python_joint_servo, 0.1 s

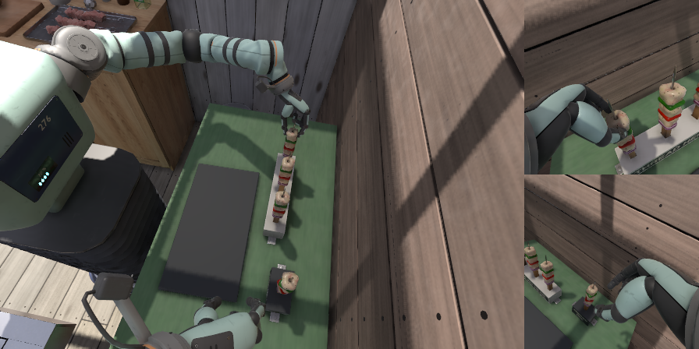R joints 93 80 -59 98 -97 74 -160, 545 -210 373, -8 41 -91, 98 18 0, 19, tips 13 17 104, 13 62 105, 5 36 62. L joints 53 59 -26 93 93 -76 63, 602 239 208, 0 -46 -89, -100 1 0, 13, tips 12 -21 104, 12 -56 105, 5 -38 52. Torso joints 235. Base. Camera 566 -229 751, -4 51 -86, 98 17 6
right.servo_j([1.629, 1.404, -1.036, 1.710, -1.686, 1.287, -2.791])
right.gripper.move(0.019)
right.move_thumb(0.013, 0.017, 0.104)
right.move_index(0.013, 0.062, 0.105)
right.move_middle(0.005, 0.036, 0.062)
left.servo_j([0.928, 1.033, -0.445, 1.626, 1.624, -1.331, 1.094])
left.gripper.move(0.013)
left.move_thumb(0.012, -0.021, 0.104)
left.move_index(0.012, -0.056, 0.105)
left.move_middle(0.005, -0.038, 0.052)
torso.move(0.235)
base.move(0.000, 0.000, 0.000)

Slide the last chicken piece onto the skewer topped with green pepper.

right.servo_j([1.629, 1.403, -1.037, 1.708, -1.687, 1.287, -2.792])
right.move_index(0.013, 0.061, 0.105)
right.move_middle(0.005, 0.036, 0.061)
left.servo_j([0.927, 1.032, -0.445, 1.625, 1.622, -1.330, 1.092])
left.gripper.move(0.014)
left.move_thumb(0.012, -0.020, 0.104)
left.move_index(0.012, -0.057, 0.105)
left.move_middle(0.005, -0.037, 0.053)
